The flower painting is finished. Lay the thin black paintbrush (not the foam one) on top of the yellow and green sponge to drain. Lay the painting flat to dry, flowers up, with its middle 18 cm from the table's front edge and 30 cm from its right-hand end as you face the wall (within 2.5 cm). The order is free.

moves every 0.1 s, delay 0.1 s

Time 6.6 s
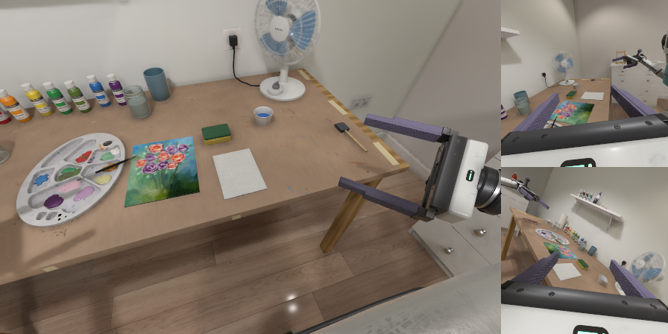C548 R548570325415507553546461580128e586607230 L392566304581507558558496419128e380578206

hold
R500502500 L500502500
R500508500e500508500 L500508500e500508500
R500516500e500517500 L500516500e500517500
R500523500e499522499 L500523500e500522500
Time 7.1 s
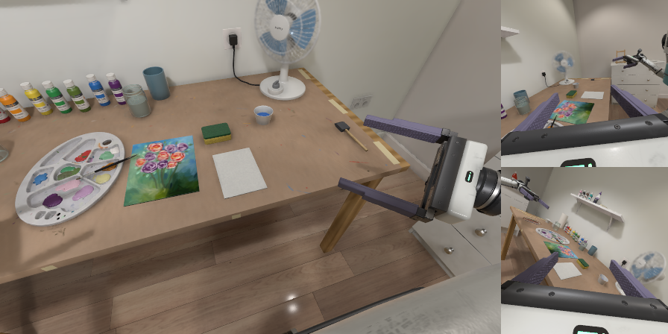C548 R548570325415507553546461580128e586606230 L392567304581507558558496419128e380577206

R500526500e497522498 L500527500e501523500
R500524500e499521499 L500524500e501522500
R500521500e500520500 L500521500e500521500
R500519500e501520501 L500519500e500520500
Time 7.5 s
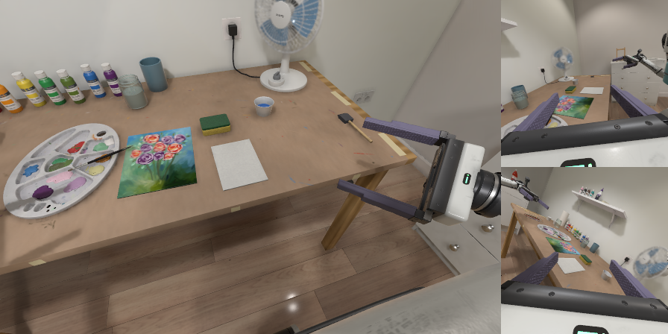C548 R548572325415507553546461580128e585607230 L392568304581507558558496419128e380579206

R500520500e500520500 L500520500e500520500
R500520500e501520500 L500520500e500520500
R500519500e501520501 L500519500e499520500
R500514500e503520503 L500514500e498518500
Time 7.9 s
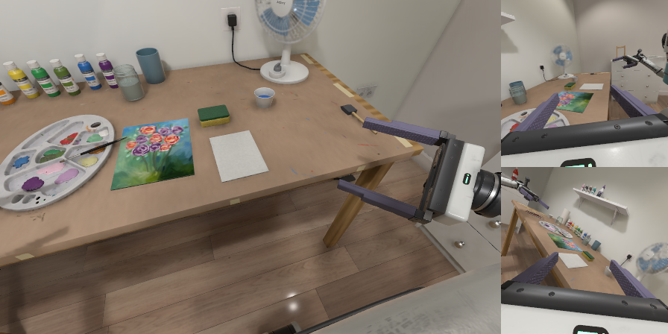C548 R548571325415507553546461580128e585606230 L392568304581507558558496419128e380578206

R500507500e503513503 L500506500e498511500
L500501500
hold
hold
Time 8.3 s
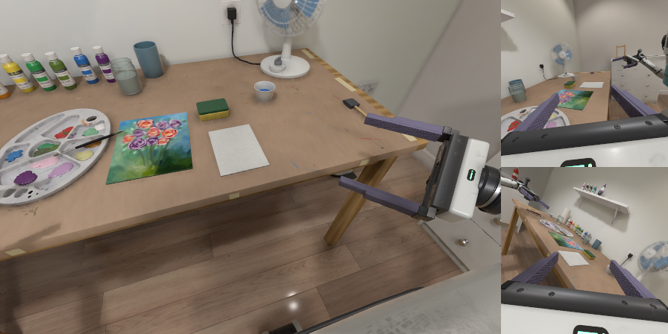C548 R548570325415507553546461580128e586607231 L392566304581507558558496419128e380578206

hold
L500502505499499502460
L500505512497498504460
L501510525495496506460
L501515538493495508500
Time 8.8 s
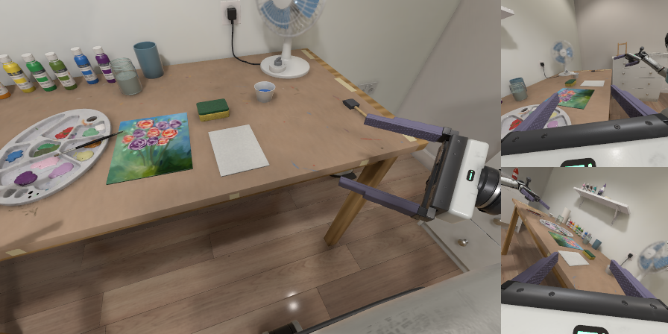C548 R548570325415507553546461580128e586607231 L392568308580512559560496420128e379577209

L501517546492494509500
L500518548492493510460
L500519549492493510460
L500519549492493510460
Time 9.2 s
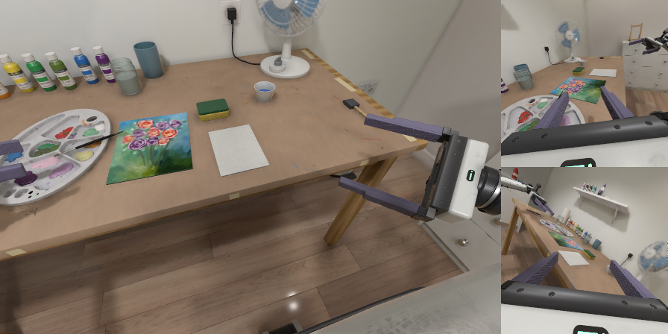C548 R548570325415507553546461580128e586607230 L392575328572529563567496426060e379573223

L500520549492494510480
L500519549492494510500
L501519548493493510500
L501517543493493510500
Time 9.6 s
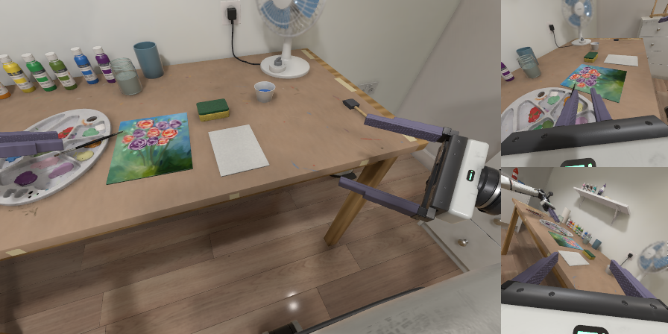C548 R548570325415507553546461580128e586607230 L393583349561546564573497432030e383567241

L500512530494495508500
L500507517496496505500
L499504508498497503500
hold
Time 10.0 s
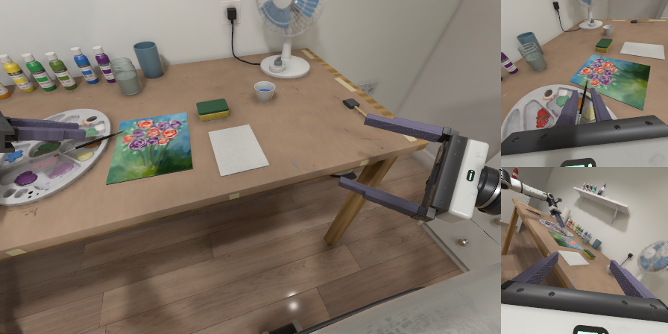C548 R548570325415507553546461580128e586607230 L393588360552557564578499437030e386563249

hold
hold
L501502501
L502505502
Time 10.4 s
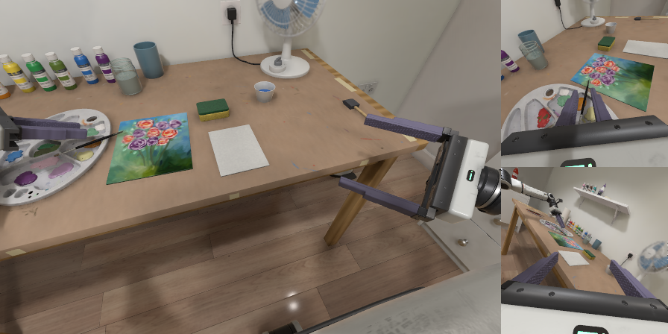C548 R548570325415507553546461580128e586607230 L393588361551558564578500438030e386563249

L504511504
L505516506
L505518507
L505517506
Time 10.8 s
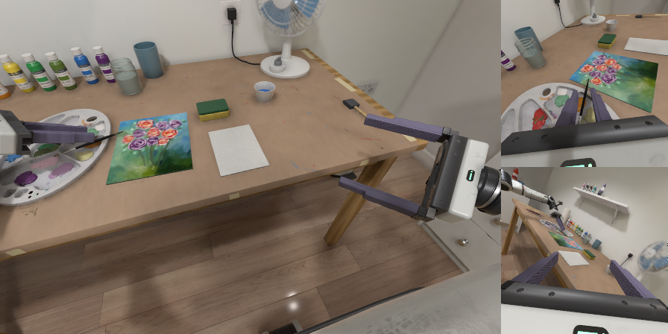C548 R548570325415507553546461580128e586607230 L395594363551557564578500437030e388565251

L504513505
L502507503
hold
L500502500
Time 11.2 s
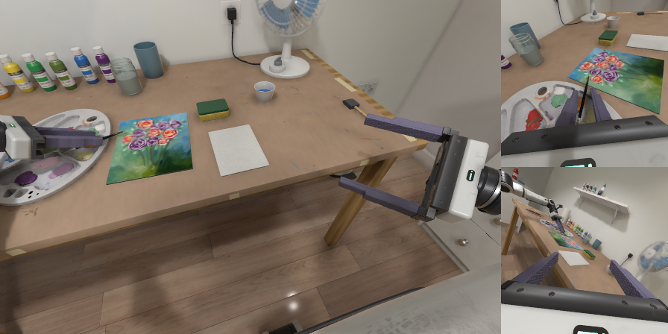C548 R548570325415507553546461580128e586607231 L396598365551557564578500438030e389566252

hold
hold
L500502500500500500470
hold
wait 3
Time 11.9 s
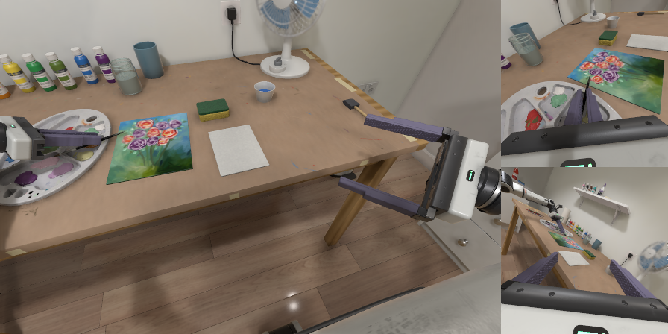C548 R548570325415507553546461580128e586607231 L396598365551557564578500437006e389566252

hold
L500499500
L500495500
L503485501
L508474504
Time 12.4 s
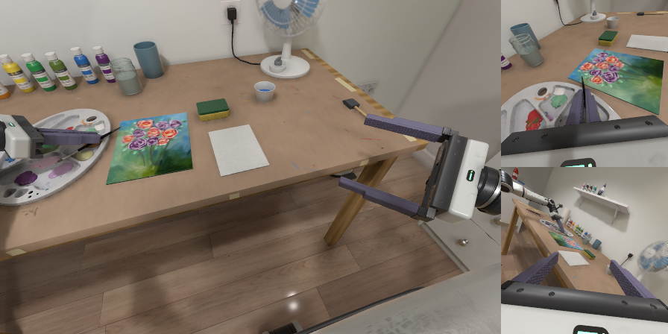C548 R548570325415507553546461580128e586607230 L396595365551557564578500438006e389565252

L510474505
L509481505
L507490503
L503496502
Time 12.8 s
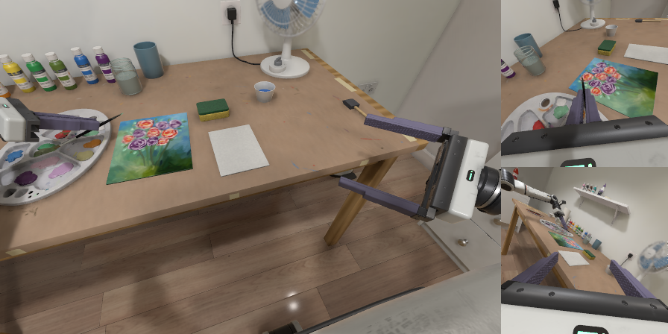C548 R548570325415507553546461580128e586607230 L400586367551557564578500437006e389562253

hold
hold
hold
L504500502500499500500
L511500506500498500500
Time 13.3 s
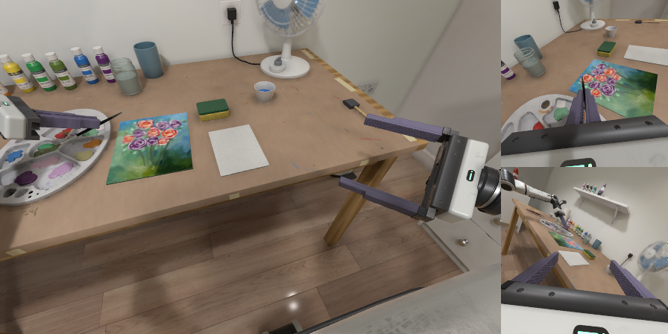C548 R548570325415507553546461580128e586607230 L400586367551557564578500438006e389563254

L524500512500495500500e507510502
L535501518500493500500
L541501521500492500500
L543500523500492500500
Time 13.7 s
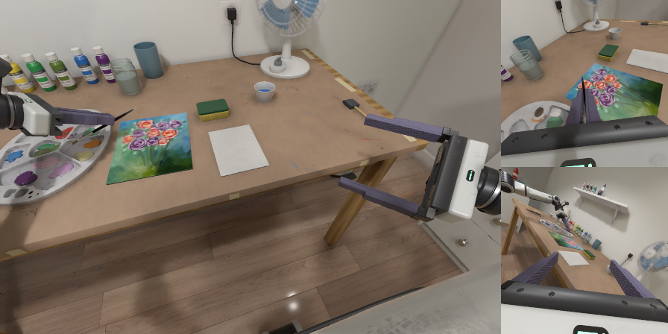C548 R548570325415507553546461580128e586607230 L412587373546557568583500444006e393566256

L544499523500492500500
L544499523501492500500
L544500523501492500500
L544500523500492500500
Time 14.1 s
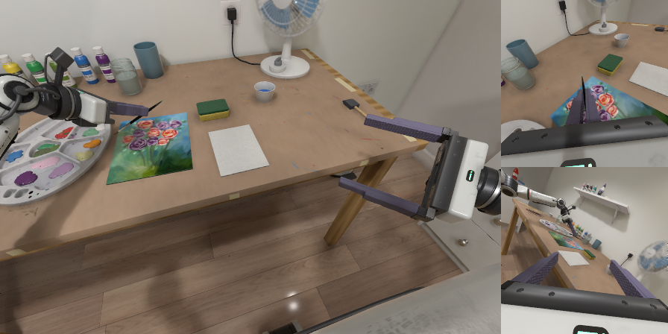C548 R548570325415507553546461580128e586607230 L432587383537557573589500455006e401567263

L544500523500492500500
L544500523500492500500e534498522
L544499523500492500500
L544500523500492500500
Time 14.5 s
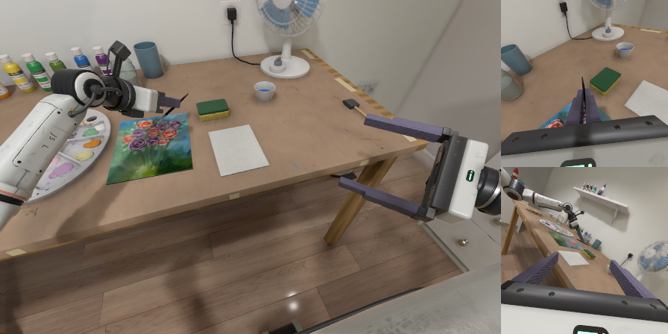C548 R548570325415507553546461580128e586607230 L451586394529558577594500465006e415565273

L542503522501492500500
L537508519500492500500
L525511513500494500500
L513514506500496500500
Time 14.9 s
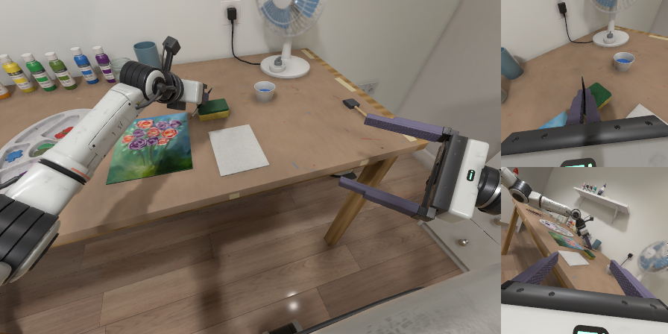C548 R548570325415507553546461580128e586607230 L468588403520558579597500476006e432561279

L504511502
L501507501
hold
hold
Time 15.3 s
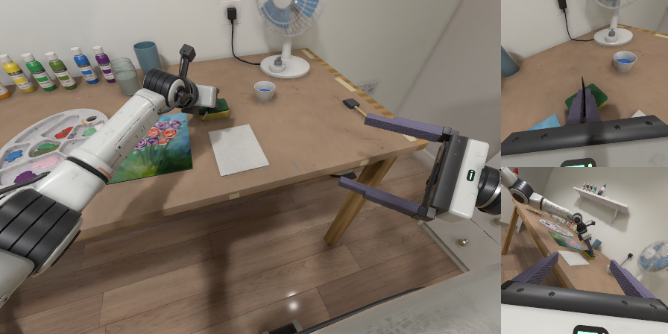C548 R548570325415507553546461580128e586607230 L470592404518557580598500479006e434562279

hold
L500500500500500500524
hold
hold
hold
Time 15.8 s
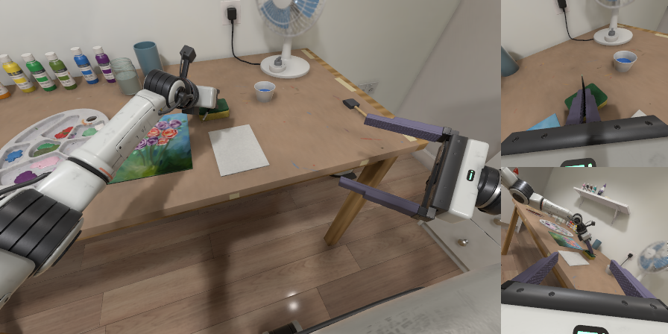C548 R548570325415507553546461580128e586607231 L470592404518557580598500479027e434562279

hold
hold
R499500500499500501500 L500499500
R497500500497500502500 L500497500
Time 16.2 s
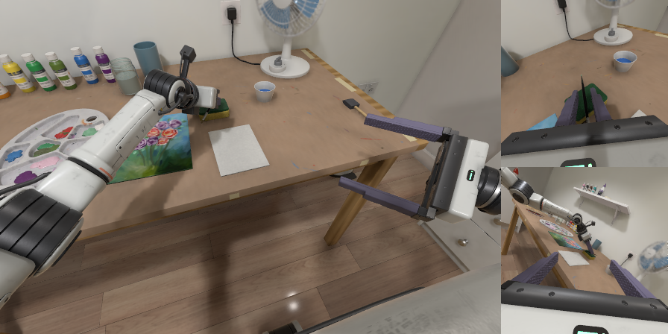C548 R548570325415507553547462580128e586607230 L471592404518557580598500479030e434562279

R493501499493500504500 L500491500
R487503497489500506500 L500485500
R482504496486500508500 L496483500500499500500
R479503496485500508500 L490488500500496500500
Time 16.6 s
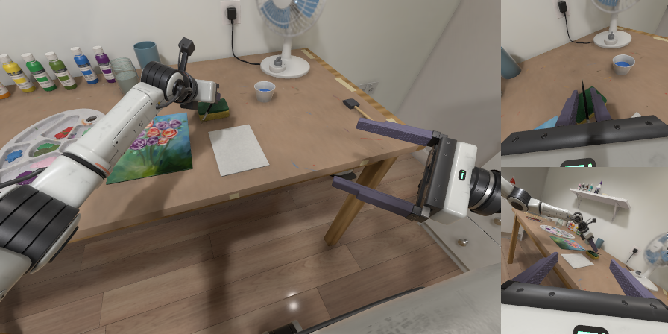C548 R542571324415508551550482585128e585607229 L469586404517557580598500480030e433560280

R479503496485500508500 L480493500500493500500
R479504495486500508500 L467497499500491500500
R479504496486500508500 L456499500500489500500e480498496
R479503496486499508500 L453500500500488500500e479496495
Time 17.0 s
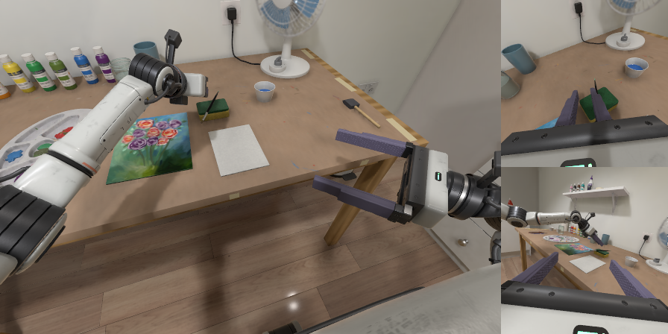C548 R534572322414508550550504586128e583607226 L457585404507557582600500492030e427559279

R479503496486499509500 L453500500500488500500e479492496
R479504495485500509500 L453503499500489500500e481494496
R479504496485500508500 L452508499500489500500e482494496
R479504496486500508500 L453515499500488500500e486497496
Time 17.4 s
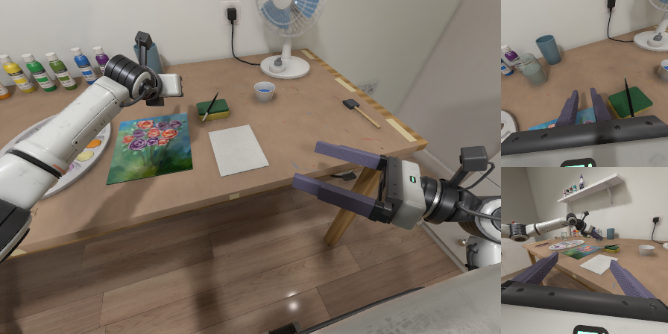C548 R523574320412508547547532582128e580608224 L433588403490557581599500512030e419557277

R479503496486500508500 L457518500500488500500e491497497
R481503496486499508500 L466520500500490500500e496498499
R485503497488499507500 L478515500500493501500e499497500
R491502498491500505500 L490510500e500497501
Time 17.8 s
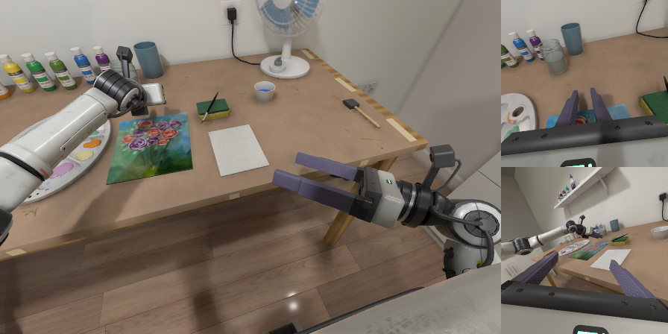C548 R516575319411507546542551575128e576609223 L421595403480557580597500524030e416556276

R496501499495500502500 L497504500500499500500
hold
R500500500
L501500499
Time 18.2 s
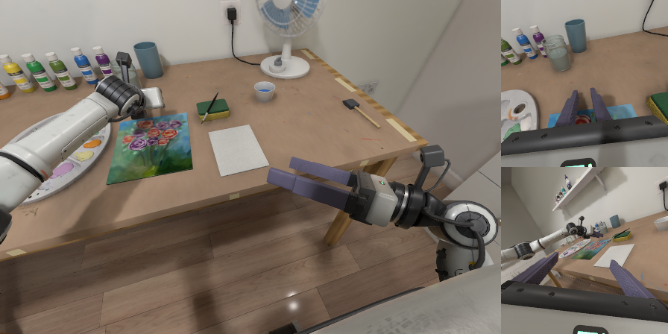C548 R515576319411507545541555572128e575609223 L420596403480557579597500525030e416556276

hold
L500500500
R499501499499500501460 L500501500
R496502498496500503460 L500503500
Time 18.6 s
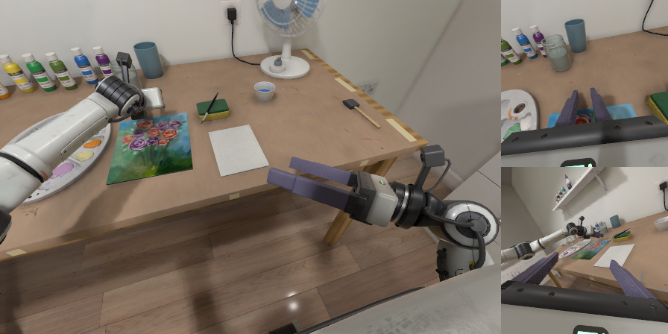C548 R515576318411507545541556572128e575609223 L420596403480557579597500525030e416556276

R491506496491500505460 L500507500
R485511493487500507460 L500511499
R481515490485500509460 L502511496
R479517488484500509460 L503508490
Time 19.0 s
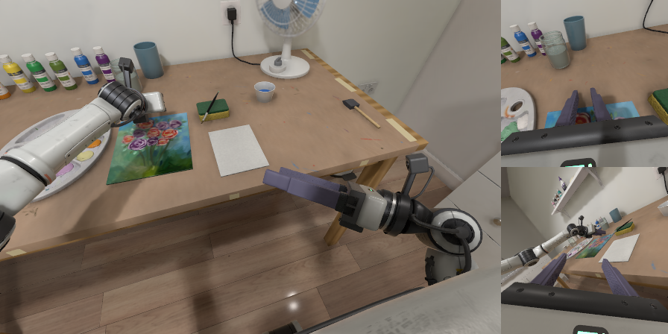C548 R509580315410506544534572561088e570608217 L421600402480557579597500525030e416558276

R478517488483500509460e495494481 L505504482
R478516489483500509460e503493483 L508501475
R479517489484499509463e507492485 L510501471
R478517488484499509500e501492486 L510501469
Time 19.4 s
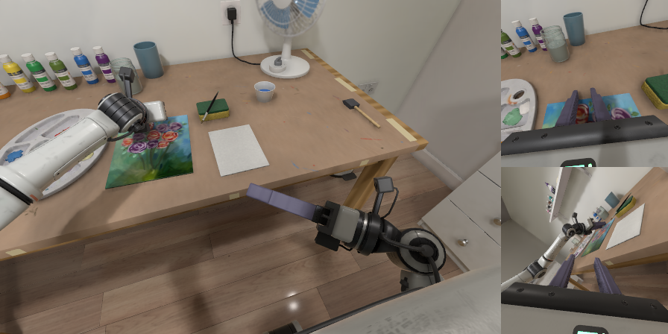C548 R499587310410504543523588541044e569605210 L424600392480557580597500525030e407562270

R478517489483500509500e498494487 L510501469
R478516490483500509500e501496491 L509502469
R478517491484500509500e498497493 L509502469
R477517492484500509500e499498496 L510502468
